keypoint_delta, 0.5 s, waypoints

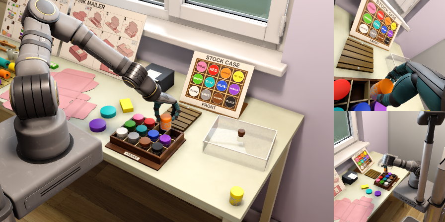R 14 784 1058, 1 100 0, 96 -1 29, 33, tips 13 15 104, 18 60 105, 3 60 105. Base. Camera 894, 1 58 81, 100 -2 0

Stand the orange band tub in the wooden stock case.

R484523527514500504486501495t501509498i499495499m500497499 B500500500
